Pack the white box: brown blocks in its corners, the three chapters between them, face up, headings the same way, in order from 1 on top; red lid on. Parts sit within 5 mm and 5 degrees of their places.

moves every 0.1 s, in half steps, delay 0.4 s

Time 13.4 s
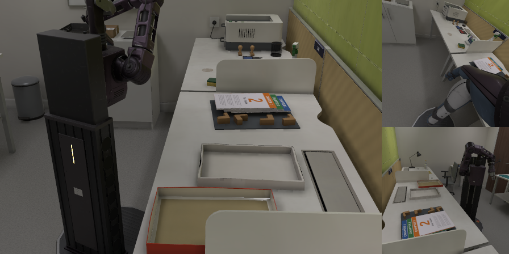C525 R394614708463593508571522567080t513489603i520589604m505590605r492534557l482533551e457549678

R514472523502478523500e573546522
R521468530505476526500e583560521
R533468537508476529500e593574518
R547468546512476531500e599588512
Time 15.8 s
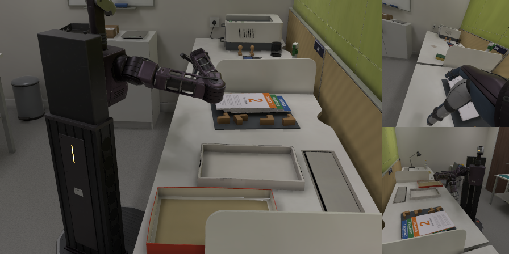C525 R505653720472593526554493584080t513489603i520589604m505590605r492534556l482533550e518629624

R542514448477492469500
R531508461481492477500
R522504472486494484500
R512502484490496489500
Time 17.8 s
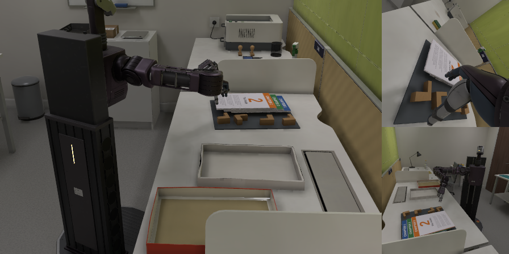C525 R532665692523597494541496591080t513490603i520588605m505589605r492534556l482533550e515616607

R600516482494474482500t500506500i500496500m500495500
R601516481494476482500t500504500
R599518481494476480500t501518497i499491499m500493498r500500498l500500499
R588520484494478482500t500506500i500496500m500496500r500500499l501500500e505554526
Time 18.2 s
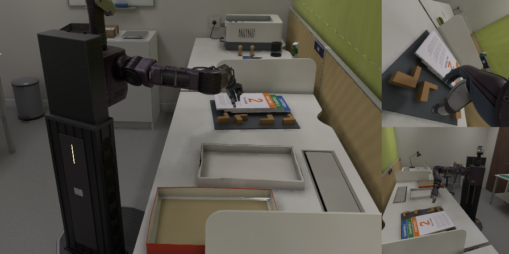C525 R551668689534594495524497597052t513506605i520570605m505573605r492534556l482533550e514614606

R571522488495480485500t500497500i500502500m500500501
R546530491496488491500m500503501r500500501l500500501
R525530497
R510526499499498497500
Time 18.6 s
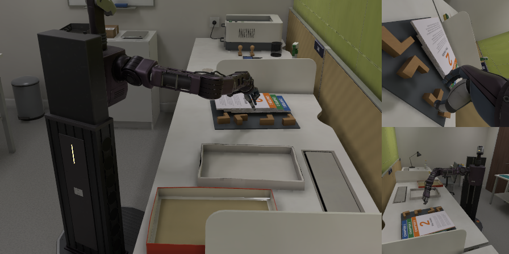C525 R572672685545589498508498600034t513518604i519564605m505566604r492534555l482533550e515620608

R504518500
hold
hold
hold
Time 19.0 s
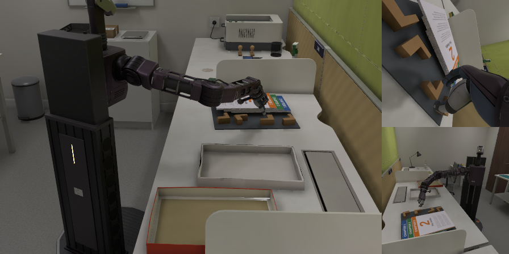C525 R581677684549587500501500600043t513512604i520568605m505568605r492534556l482533550e515628613

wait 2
B500500497
B500501491
B500502486
B500502490
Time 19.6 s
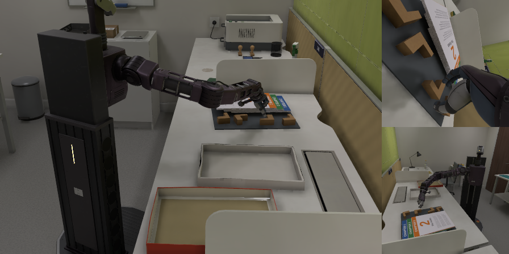C525 R581679684550587500500500600044t513511604i520568605m505568605r492534556l482533550e515630614

hold
hold
hold
R498500499
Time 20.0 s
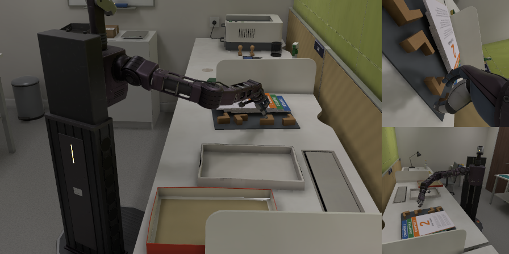C525 R582679680550587499502500600044t513511604i520568605m505568605r492534556l482533550e514630612

hold
hold
hold
R495498527500496500500
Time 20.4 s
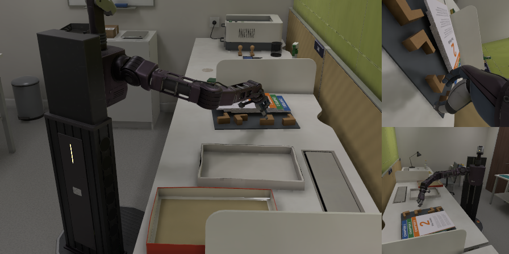C525 R582679679550587499503500600044t513511604i520568605m505568605r492534556l482533550e514630611

R492498551500492500500
R491500553
R494500536498496499500
hold
R497496505501498498500
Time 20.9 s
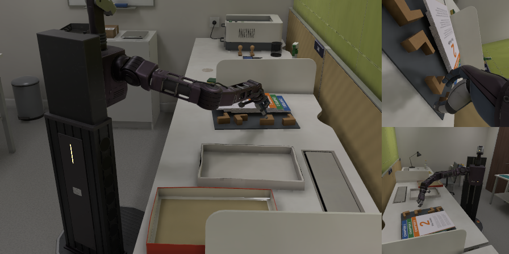C525 R582679682550587500501500600044t513511604i520568605m505568605r492534556l482533550e514631612

hold
hold
hold
hold
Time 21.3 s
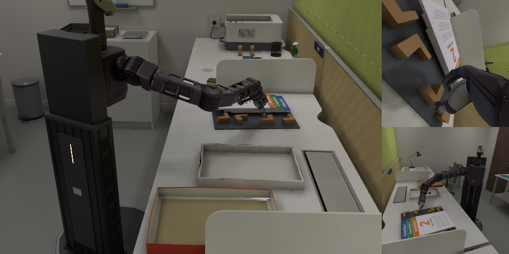C525 R581679688550587500499500600044t513511604i520568605m505568605r492534556l482533550e515635618

hold
R498500499
hold
R498498499
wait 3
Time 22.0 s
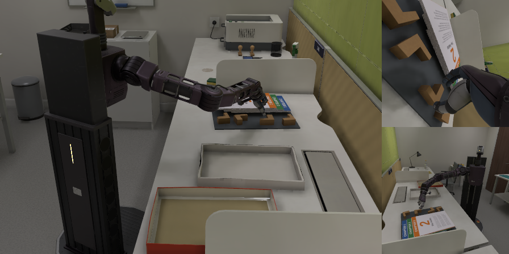C525 R581679688550587501498500600044t513511604i520568605m505568605r492534556l482533550e515635618

R500522500t500506500i500495500m500495500
R503546499
R504554500i500495500m500495500
R504540500t500504500i500495500m500495500
R502526501t500504500i500495500m500495500
R500516500i500495500m500495500
R497510501t500503500i500495500m500495500
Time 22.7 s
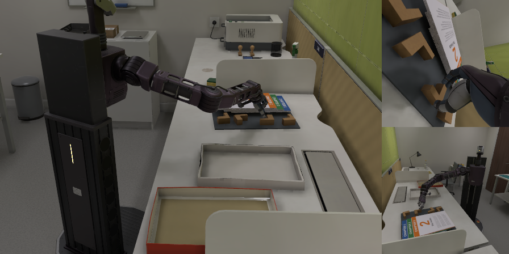C525 R581683688550587501498500600036t513515604i520564605m505564605r492534556l482533550e514637619

R497504501t500504500i500495500m500495500
Ri500495500m500494500
Rt500504500i500495500m500494500
Rt500504500i500495500m500494500
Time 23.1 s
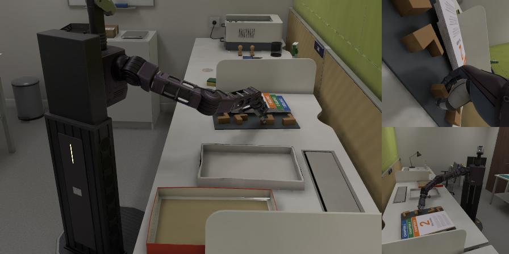C525 R582690688550587501498500600026t513520604i520558605m505558605r492534556l482533550e514640621

R498492499t499504500i500495500m500494500
R498466499t499499500m500500499
R498436499t500509497i500497498m500495497r500500499l500500499
R496426491500494500500t502519494i499494497m499492495r500500497l501500498
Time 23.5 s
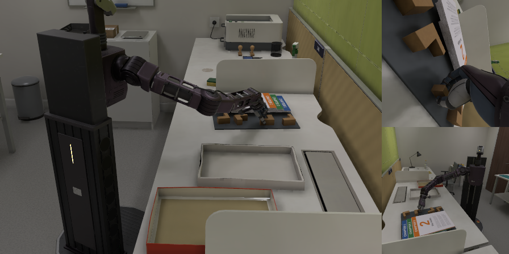C525 R582691688550587501498500600016t513523604i520552605m505551606r492534556l482533550e514641621

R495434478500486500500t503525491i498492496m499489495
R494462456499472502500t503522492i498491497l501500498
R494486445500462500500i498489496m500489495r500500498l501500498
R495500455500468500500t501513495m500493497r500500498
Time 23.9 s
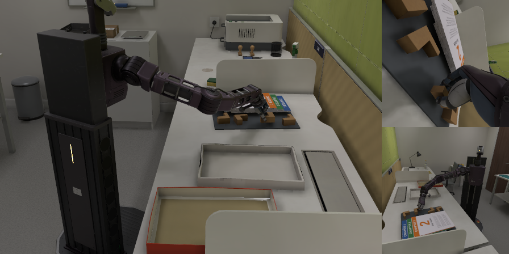C525 R582685688550587501498500600013t512523605i520549605m505549605r492534556l482533550e514638620

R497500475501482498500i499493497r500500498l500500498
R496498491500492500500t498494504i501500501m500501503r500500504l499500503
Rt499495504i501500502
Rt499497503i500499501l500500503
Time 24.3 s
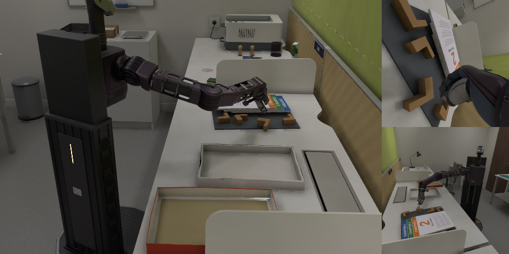C525 R581676681549587509482500598000t514538600i519545604m505541602r492534553l483533548e514633614

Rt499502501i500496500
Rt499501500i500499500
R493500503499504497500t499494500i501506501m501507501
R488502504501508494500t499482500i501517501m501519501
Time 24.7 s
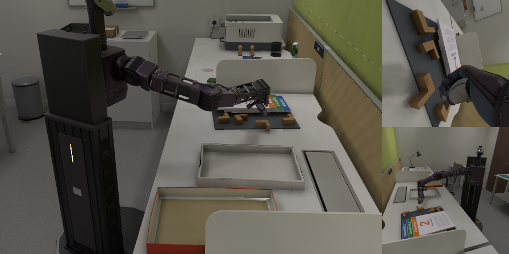C525 R581676677548587514473500596000t514535603i520545605m505541604r492533555l482533549e514632613

R485504505501510491500t500475500i500520500m500523500
R483504508502512489500t500480500i499520499m500521500
R483506508502512489500
R482506510502512489500
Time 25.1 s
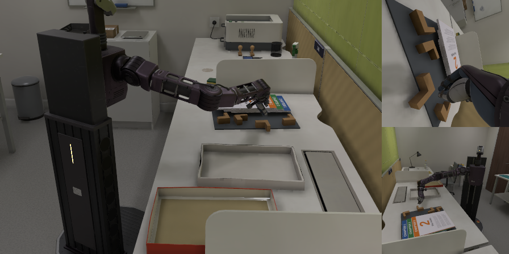C525 R581676678549586513474500596000t513534605i520545606m505543605r492534556l482533550e514632612

R483506508501512491500
R482504510501512491500
R483504508501510491500
R484504507503508492500
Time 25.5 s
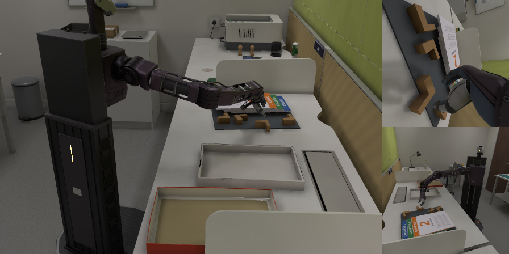C525 R579677679555583510481500598046t512510605i520569606m505569606r492534556l482533550e513628608

R487504506501506494500
R490502505500506496500
R492502505
R493500503501504498500
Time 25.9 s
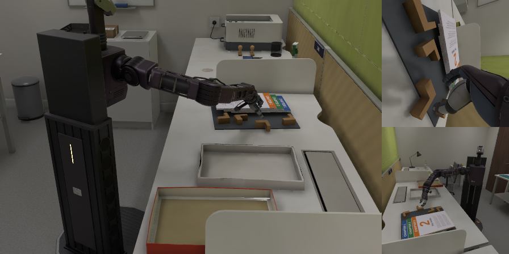C525 R576678680561579506489501599050t512508605i520571605m506571606r492534556l482533550e513625605

R494500501501502498500
hold
hold
hold
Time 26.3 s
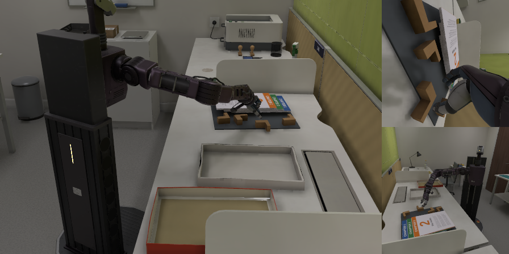C525 R574679681564577504493500600050t512508605i520571605m506571606r492534556l482533550e513624605

R502522504t500505500i500495500m500495500
R507546504
R507554504t500506500i500495500m500494500
R506542501t500504500i500495500m500494500
